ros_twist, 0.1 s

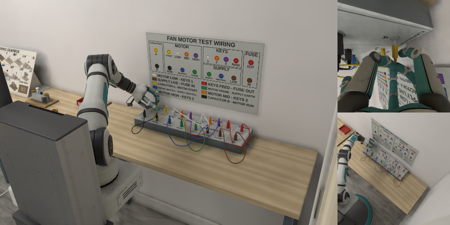R 750 207 96, 45 -67 -59, 66 -20 73, 0, tips 0 -5 133, 29 -10 147, 6 4 134, -5 5 134, -111 -36 129. Base. Camera -489 -626 814, 75 47 -46, 51 -86 -5

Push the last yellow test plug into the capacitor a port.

twist: {linear: {x: -0.003, y: 0.005, z: 0.029}, angular: {x: 0.00, y: 0.00, z: 0.00}}
gripper: {position: 0.007}
thumb: {thumb_x: 0.000, thumb_y: 0.000, thumb_z: 0.000}
index: {index_x: 0.000, index_y: 0.000, index_z: 0.000}
middle: {middle_x: 0.000, middle_y: 0.000, middle_z: 0.000}
ring: {ring_x: 0.000, ring_y: 0.000, ring_z: 0.000}
little: {little_x: 0.000, little_y: 0.000, little_z: 0.000}
cmd_vel: {linear: {x: 0.000, y: 0.000}, angular: {z: 0.00}}
